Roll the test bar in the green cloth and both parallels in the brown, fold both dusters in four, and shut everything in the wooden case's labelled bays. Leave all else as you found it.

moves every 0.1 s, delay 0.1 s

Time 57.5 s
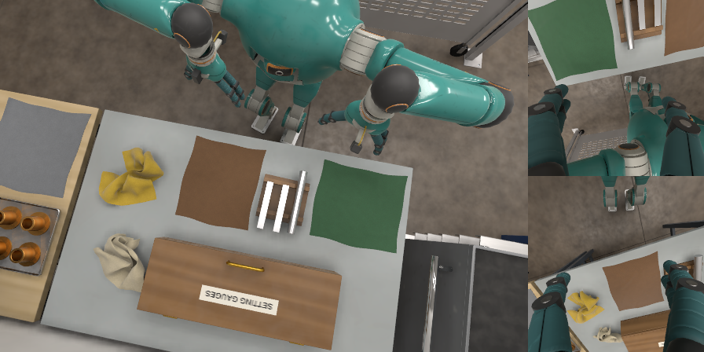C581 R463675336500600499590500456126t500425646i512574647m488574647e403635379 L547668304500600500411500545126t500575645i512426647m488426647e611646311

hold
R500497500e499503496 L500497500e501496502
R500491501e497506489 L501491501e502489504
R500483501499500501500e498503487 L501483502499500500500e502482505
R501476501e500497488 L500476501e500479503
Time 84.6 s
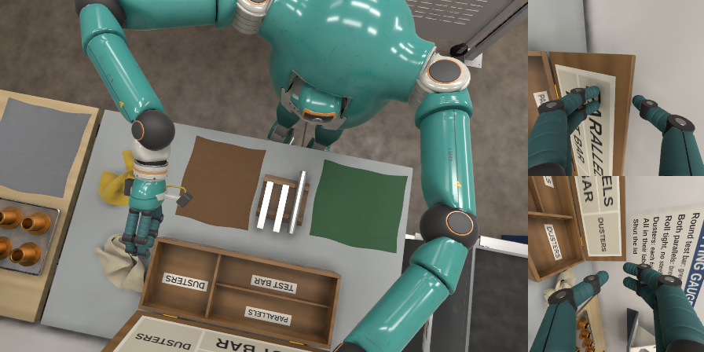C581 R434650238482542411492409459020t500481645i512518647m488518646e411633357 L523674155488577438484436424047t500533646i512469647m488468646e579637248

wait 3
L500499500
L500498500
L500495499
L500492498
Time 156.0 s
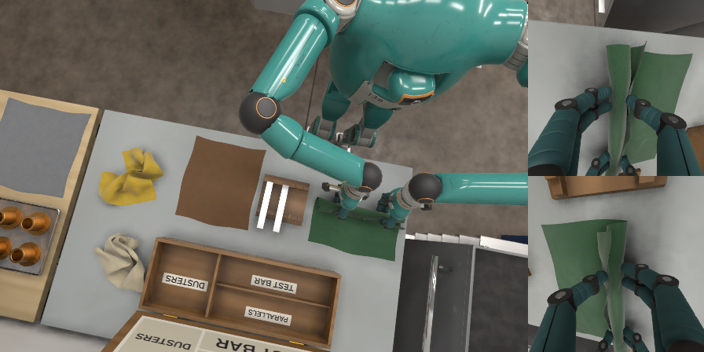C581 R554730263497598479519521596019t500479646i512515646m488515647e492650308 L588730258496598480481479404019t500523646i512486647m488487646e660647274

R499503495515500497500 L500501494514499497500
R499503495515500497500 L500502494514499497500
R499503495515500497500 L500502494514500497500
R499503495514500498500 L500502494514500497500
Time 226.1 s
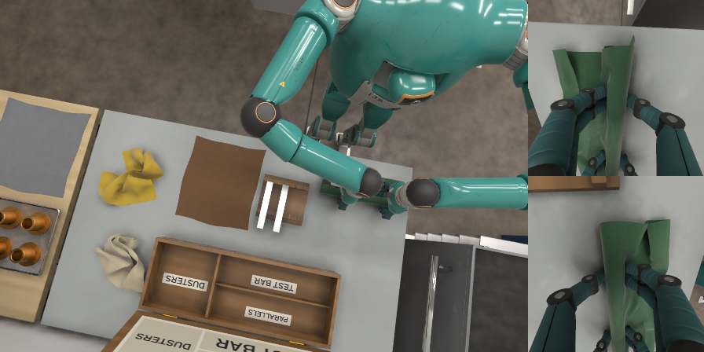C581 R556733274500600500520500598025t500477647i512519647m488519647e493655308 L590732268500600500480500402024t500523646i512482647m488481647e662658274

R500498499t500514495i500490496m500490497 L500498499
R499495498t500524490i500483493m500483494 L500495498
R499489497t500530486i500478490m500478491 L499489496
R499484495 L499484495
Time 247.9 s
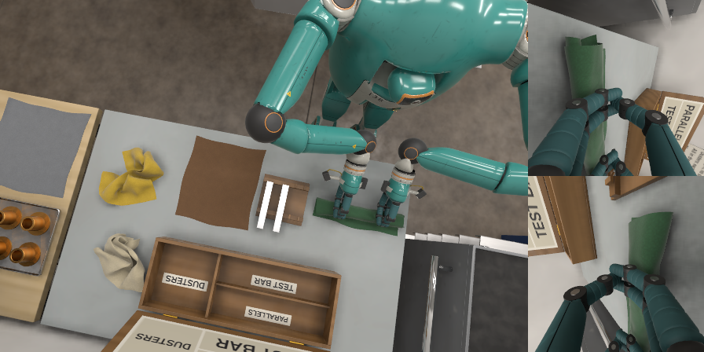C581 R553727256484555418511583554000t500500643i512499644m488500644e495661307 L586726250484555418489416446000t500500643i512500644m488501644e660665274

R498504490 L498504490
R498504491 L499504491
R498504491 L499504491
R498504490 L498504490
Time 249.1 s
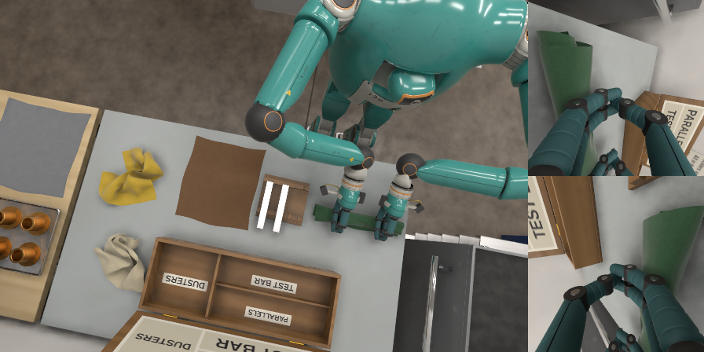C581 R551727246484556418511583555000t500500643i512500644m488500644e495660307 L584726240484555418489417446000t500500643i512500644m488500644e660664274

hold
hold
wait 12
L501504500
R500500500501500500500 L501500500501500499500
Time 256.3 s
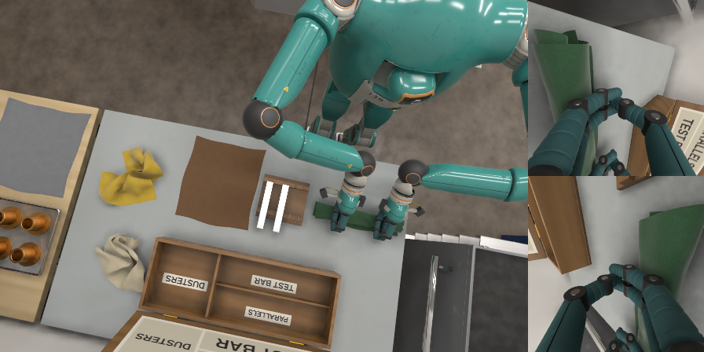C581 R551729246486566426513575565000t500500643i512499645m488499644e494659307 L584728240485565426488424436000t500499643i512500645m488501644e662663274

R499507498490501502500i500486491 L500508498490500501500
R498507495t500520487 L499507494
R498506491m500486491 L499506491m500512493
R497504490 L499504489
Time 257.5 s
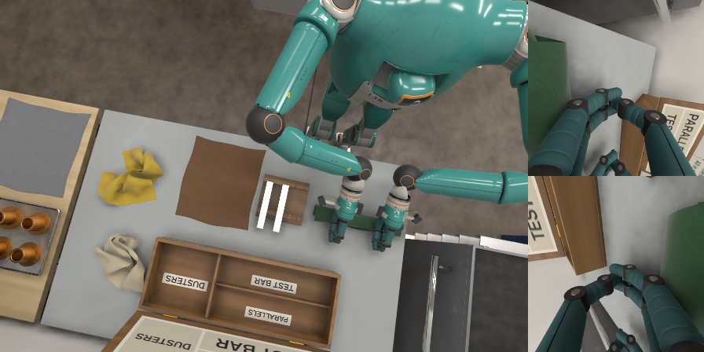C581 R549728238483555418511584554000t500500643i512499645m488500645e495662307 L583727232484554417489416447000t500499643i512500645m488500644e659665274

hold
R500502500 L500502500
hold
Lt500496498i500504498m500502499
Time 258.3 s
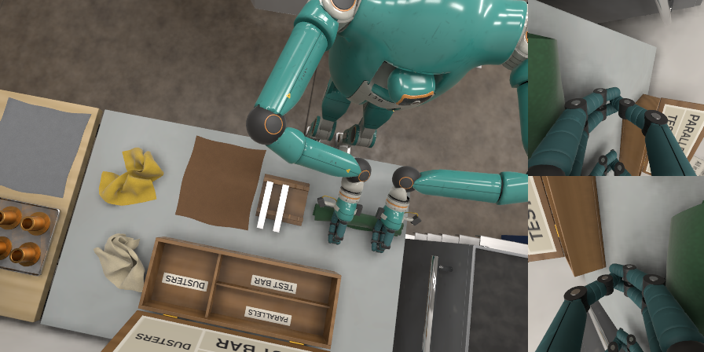C581 R549729237483555418511584553000t500500643i512499645m488500645e495663307 L582728231484554417489416447000t500500643i512498645m488498645e659666274

hold
Li500517491
hold
hold
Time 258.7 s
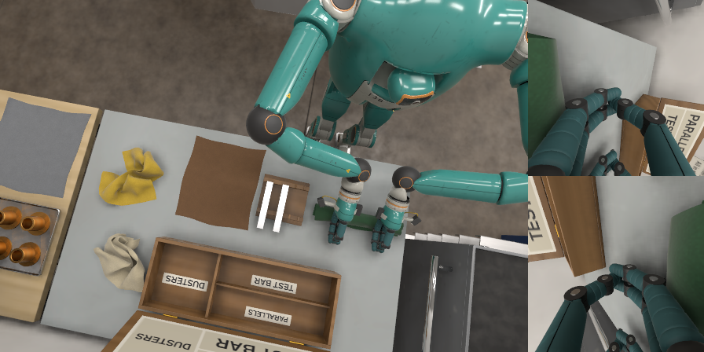C581 R549729237483555418511584553000t500500643i512499645m488500645e495663307 L582728231484554417489416447000t500498642i512499645m488499644e659666274

hold
hold
hold
hold
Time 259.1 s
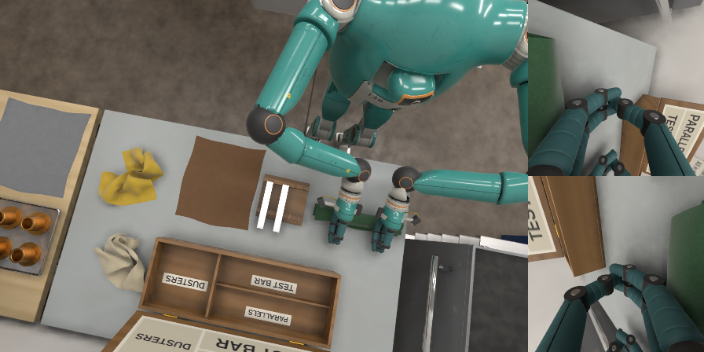C581 R549729237483555418511584553000t500500643i512499645m488500645e495663307 L582728231484554417489416447000t500498642i512499645m488499644e659666274

hold
R501496500501499500500 L500497500501500500500
R501492500 L500493500502500500500t500498498i500504498m500502499
R500488501502500500500 L501489501503500500500t500501500i500501500m500499501
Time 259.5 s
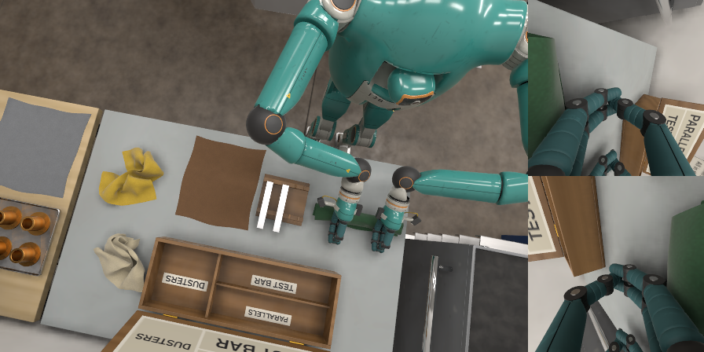C581 R549729237484555418511583554000t500500643i512499645m488500645e495662307 L583728231484554418489416447000t500498642i512499645m488499644e659665274

R501488503504500499500 L501489503505501500500t500503500i500499500m500497501
R502489507507499499500 L501489507507501499500t500504501i500498501m500496501
R502492511509500498500t500507497i500495498m500495498 L502492512509500498500t500504501m500497501
R503495514510500498500t500503498i500499499m500498499 L503495515510500498500t500503501
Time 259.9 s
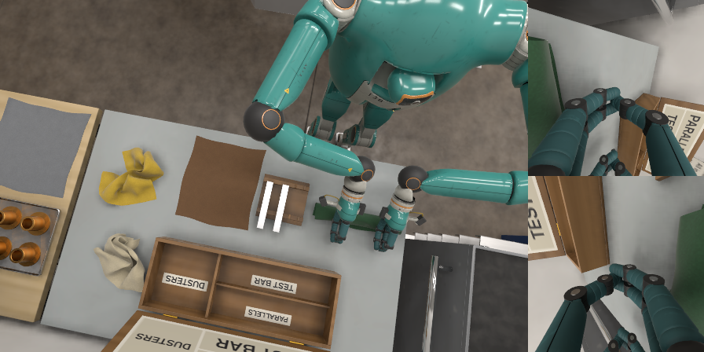C581 R549724239485560422511580559000t500500643i512499645m488500645e494657307 L583723233484560422488420441000t500501643i512497646m488497645e661661274

R503497516510500498500t500499500i500501500m500501500 L503498515510500498500
R503500517509500499500t500496501i500503501m500503501 L503500516509500498500m500497501e501491500
R503501516508500499500 L503501515508500498500t500503500e501492500
R503502515508500498500t500498500i500502500 L503502515508500499500i500498500m500496501e502495500
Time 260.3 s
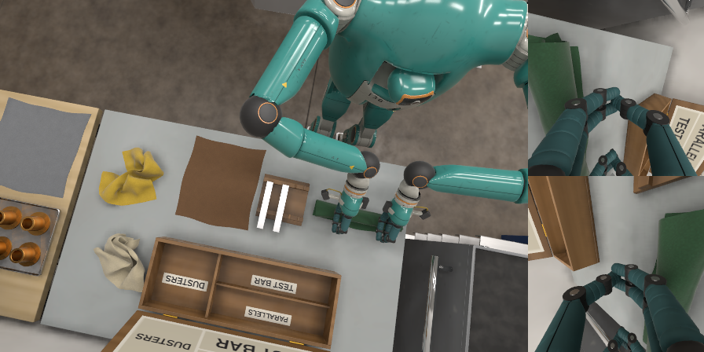C581 R551723246486571431514571569000t500498643i512502646m488503646e493653308 L584722240486571431486430430000t500502643i512497646m488497645e663657274

R503503514508500498500m500501500 L503503515508499499500t500504501i500498501
R503505514507500499500 L503505514507499499500
R502506513506500499500 L503506513506500499500i500497501
R502508511505500499500t500498501i500502501m500502501 L503508511505500499500t500504501m500495502
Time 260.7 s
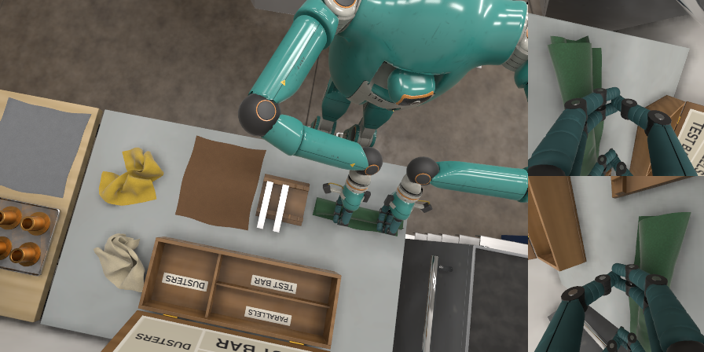C581 R552724252488578439515562577000t500497643i512503645m488503646e492652308 L585723246487578439485438423000t500502642i512497646m488497645e663655274

R502508508503500500500 L502508508503500499500
R501507506502500500500t500497501 L501508506502500499500i500497501
R500506504502500500500i500502501 L500506504
Rt500507496i500494497m500495497 L500503502501500500500t500492496i500505497m500506497
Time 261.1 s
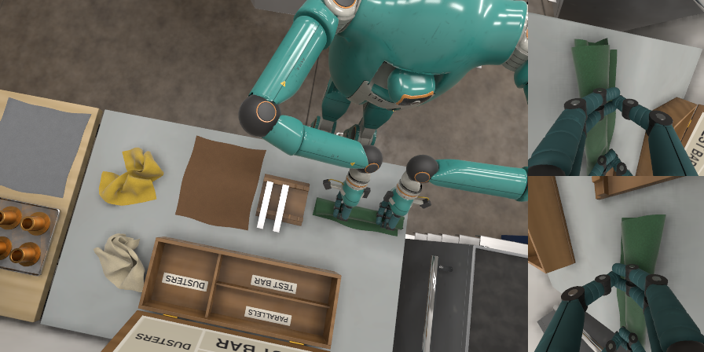C581 R553727256489581443516558580000t500497643i512503646m488503646e492653308 L586727250488581443484442420000t500504642i512497646m488494646e664657274

Rt500516491i500487493m500487493 Lt500482490i500513493m500513493
Rt500521487i500484491m500484491 Lt500478487i500517490m500516491
Rt500519488 Lt500480488i500516491m500515492
Ri500485492 Lt500481490i500516492
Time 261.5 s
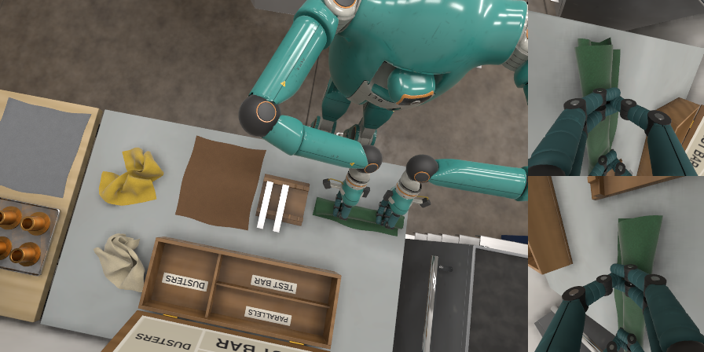C581 R553728257489582444516557581000t500500642i512500644m488501645e492653308 L586727251488582444484443419000t500500641i512498644m488497644e664657274

Rt500518489
Ri500485492m500485492 Lm500515492
Lt500482488i500517491
R500502499t500519489i500484492 L500503499t500482488m500516492
R500504499i500484491 L500505499500500499500
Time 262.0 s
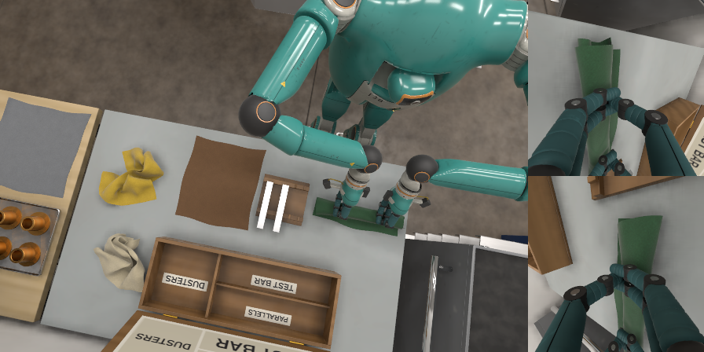C581 R553728257489582444516557581000t500501642i512500644m488500644e492653308 L586727251488582444484443419000t500499642i512498645m488497644e664657274

R500505500500500499500 Lt500481489i500517491m500516492
Rt500519488 L500505499
L500505499t500481488
hold
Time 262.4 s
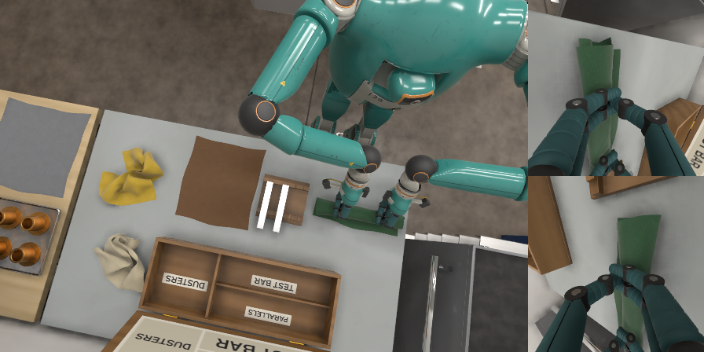C581 R553728256490582444516557580000t500500643i512499644m488499644e492653308 L586727251489582444484443419000t500499643i512499645m488499644e663657274

hold
L500505499
hold
R499504499500501501500
R499504498 L500504497499500499500
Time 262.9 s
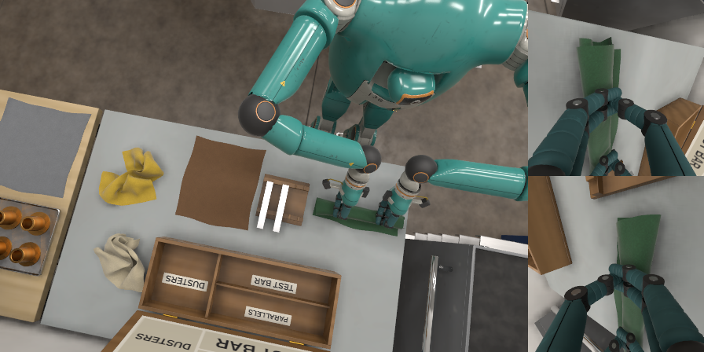C581 R553728257490582444516557581000t500500643i512498644m488499644e492653308 L586727251489582444484443419000t500499642i512500645m488500644e663658274

R499504497 L500504496
R499504496 L500504495499500500500
R498504495 L500505494
R498504495 L500505494
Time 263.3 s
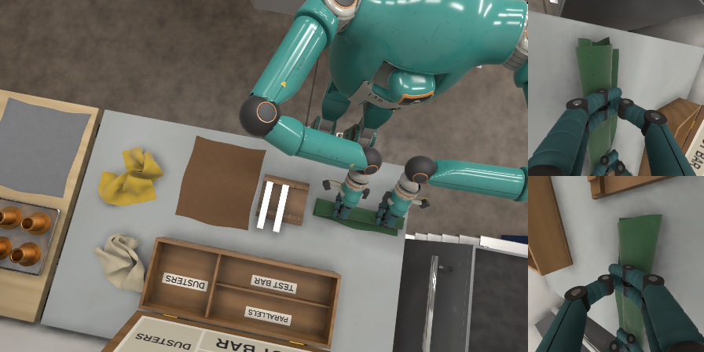C581 R553728255489582444516557580000t500501643i512498644m488499644e492654308 L586727250489582444484443420000t500499642i512500645m488500644e663658274

R498504495 L499505494
R499504495 L499505494
R499504495 L500505495
R499504496 L500505495
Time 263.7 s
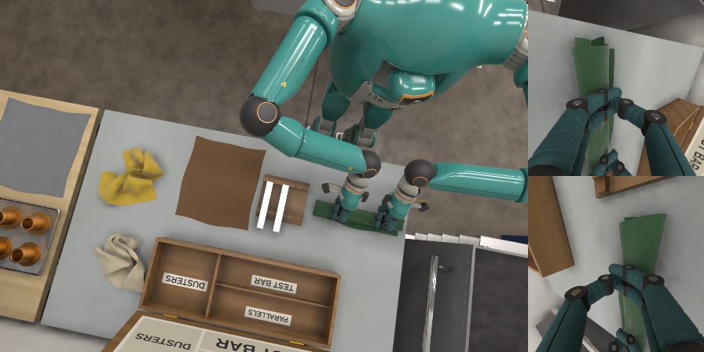C581 R552729253489582444517557580000t500501643i512498644m488499644e492654308 L586727248489582444484443420000t500499642i512500645m488500644e663658274

R499504496 L500504495
R499504496 L500504495
R499504496 L500504495
R499503495 L500504495
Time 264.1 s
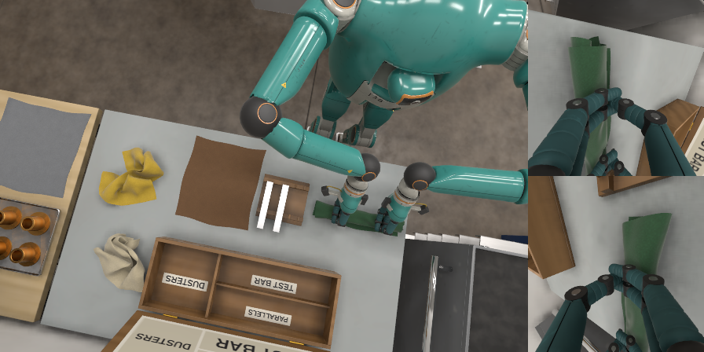C581 R552729252489582444517557580000t500501643i512498644m488499644e492654308 L585728246489582444484443420000t500499642i512500645m488500644e663658274

R499504495m500486492 L499504495
R499504496 L499504495
R500503496 L500504496
R500504497 L500504497
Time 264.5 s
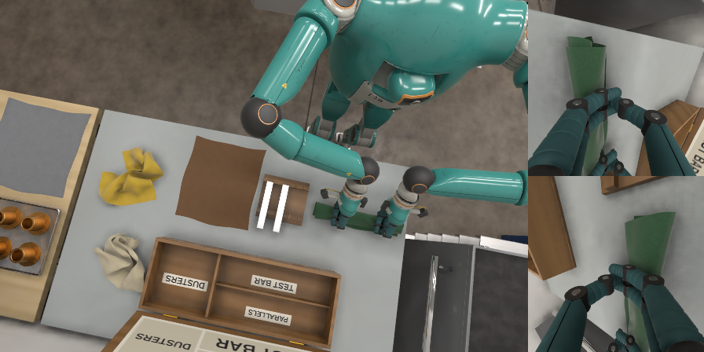C581 R551730249488582444516557580000t500501643i512498644m488499644e493654308 L585728244489582444484443420000t500499642i512499645m488499645e662658274

R500504498 L500504498
hold
hold
hold
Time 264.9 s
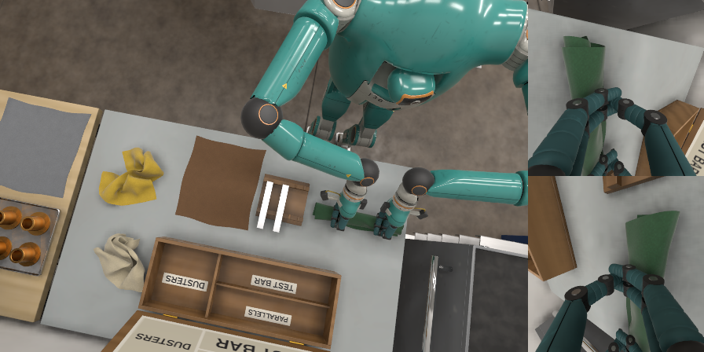C581 R551730249489582444516557580000t500501643i512498644m488499644e493655307 L585729243489582444484443420000t500499642i512500645m488499645e662658274

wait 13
R500501500499500501500 L500501499
R500498500 L500499499499500500500
R500493499498499501500 L500495499498500500500
R500489499 L501491499
R501489503498500500500 L501489502t500481488
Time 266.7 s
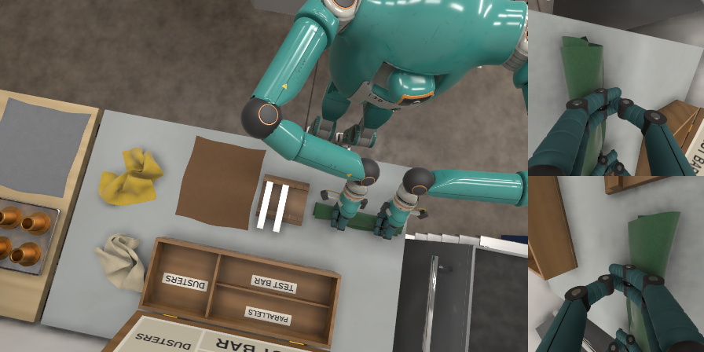C581 R551729248488581443516558580000t500501642i512499644m488499645e493654307 L585728243489581443484442420000t500499642i512499645m488499645e662658273

R502491506 L501491506
R502495508501500500500 L501496508
R502499509502500500500t500501500i500499500m500499500 L502500509501500500500t500494497i500507497m500505498
R502502511502500500500t500499501i500502501m500502501 L502502511502500500500t500498498i500504498m500502499
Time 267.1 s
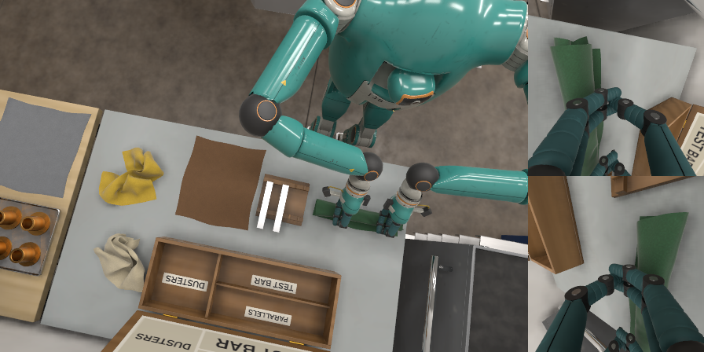C581 R552725251488581442515559579000t500501642i512499644m488499645e492651308 L585724245489581442484441421000t500498642i512499645m488499645e663656274

R502502512502500499500t500496501i500503501m500503501 L502502513502500499500t500502500i500501499m500499500
R502502513502500499500t500494501i500504501m500503501 L503502513502500499500t500503501i500500499m500499500
R502503512502500500500 L502503512502500500500t500504501i500499500m500498500
R502504510502500500500t500497501i500502500m500502500 L502504510502500500500t500503501
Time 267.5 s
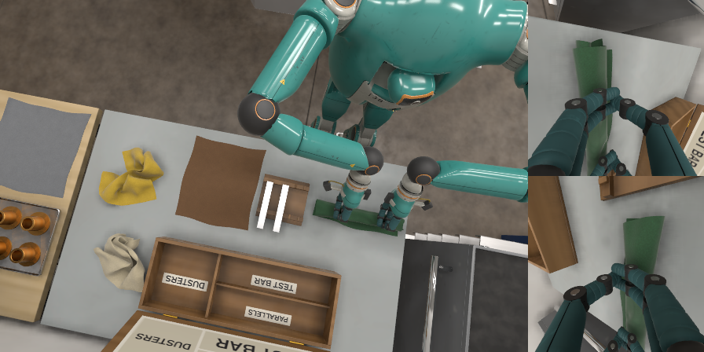C581 R553725256489582444516557581000t500499643i512502646m488503646e491651309 L586724250489582444483443419000t500501643i512497646m488496646e664656274

R502504508t500498501m500501500 L502504508e499498500
R501503506 L501503506501500500500e498498500
R501502504501500500500t500497501 L500502504t500503501
Ri500503501m500502501 Li500499500
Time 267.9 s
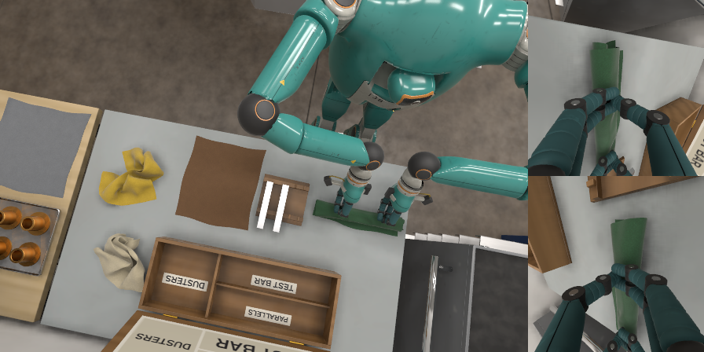C581 R553726259489583446516556582000t500498643i512502645m488503646e491652309 L587725253489583446483445418000t500502643i512496646m488496646e664656274

Rt500496501 Lm500498501
R500501500 Lt500503501
Rt500496501
Rm500503501
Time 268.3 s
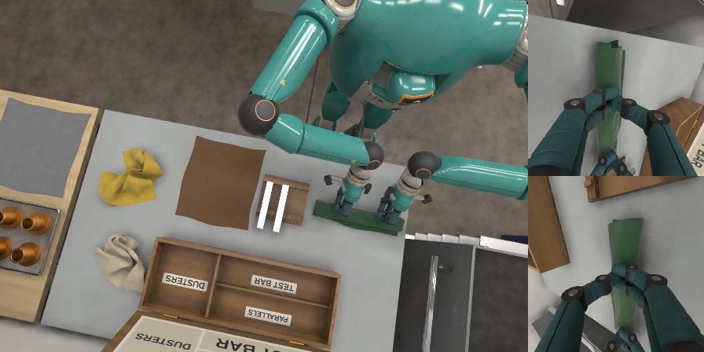C581 R554727260489584446516555582000t500498642i512502645m488503646e491652308 L587726254489583446483445418000t500502642i512496646m488496646e664656274

R500500500t500496501i500504502 Lt500503501
R500501500 L500502500
R500504501500500499500t500496501 L500504501501500500500t500503501i500498501
R500507501t500496501i500504501 L500507501t500503501
R500508500t500503499i500498499m500499499 L500508500t500493496i500506497m500505497
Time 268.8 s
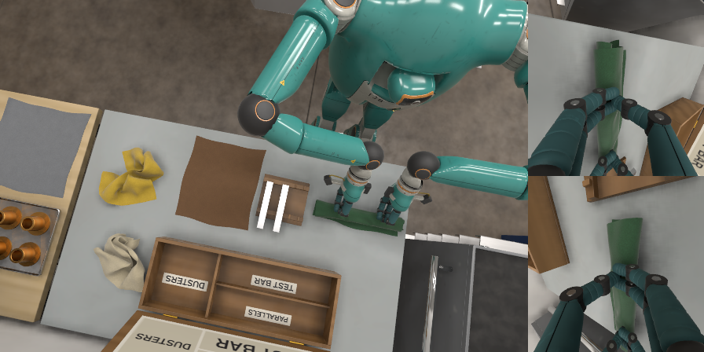C581 R554727260489584446516555582000t500497642i512503646m488503646e491653309 L587726254489584446483445418000t500503642i512496646m488495646e664657274

Rt500513494i500491495m500491495 L500509500t500483491i500513493m500512494
Rt500522488i500485492m500486492 L500507500t500479487i500515491m500514492
Ri500485492m500486492 Lt500480488m500513493
R499504500t500520489m500486493 L500504499t500480489
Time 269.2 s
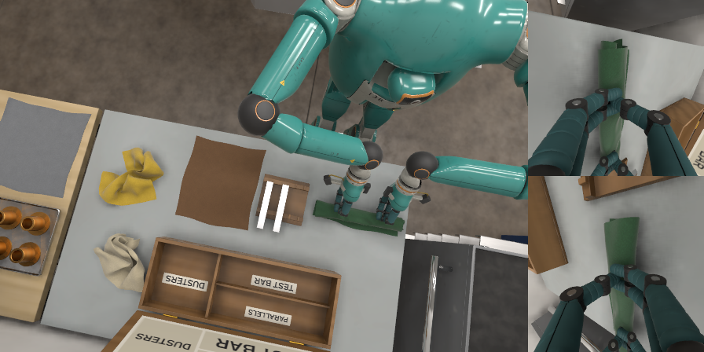C581 R554728260490583446516555582000t500498641i512500644m488500644e491653309 L587728254489584446484445418000t500501641i512501644m488500643e664658274

R499503500
Rt500519489 Li500514493m500513494
hold
Rt500520488i500485492m500486492 Lm500514493
Lt500480488i500515492
Rm500485492 L500504499
hold
L500504499501500499500
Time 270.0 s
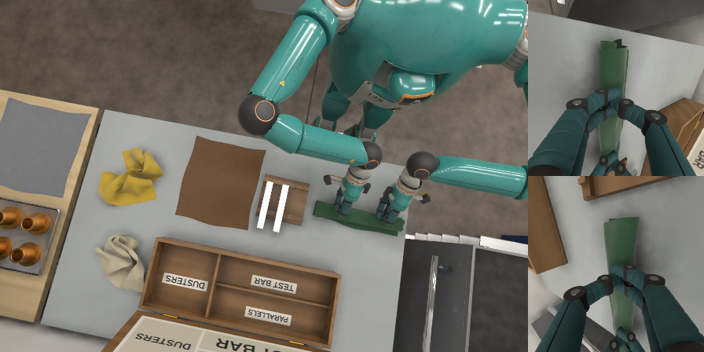C581 R554728260490584446516555582000t500500642i512499644m488499644e491653309 L587728254489584446484445418000t500499642i512500644m488499644e664658274

R498503499501501501500 L501504498
R497504497 L500504497501499499500
R497504495 L500504495
R497504495501500500500 L500504494
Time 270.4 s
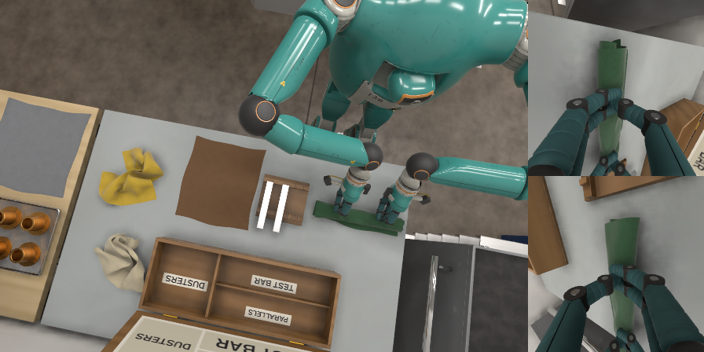C581 R553728259489584446517555582000t500500642i512499644m488499644e492653308 L587728253490584447484446418000t500499642i512500644m488499644e663658274

R498504494 L500505493
R497504492 L499505492
R497504491 L499504491
R497504490 L499505490
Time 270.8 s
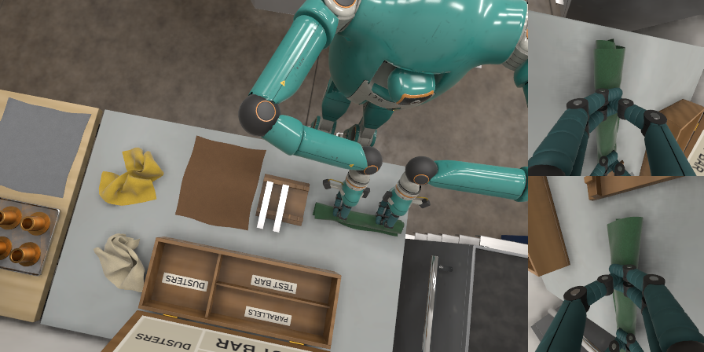C581 R553728256489584447517555582000t500500642i512499644m488499644e492653308 L586727251490584447484446418000t500498642i512501644m488500644e663658274

R497504491 L499505490
R498503491 L500504490
R498503491 L500504490
R498504491 L500504491
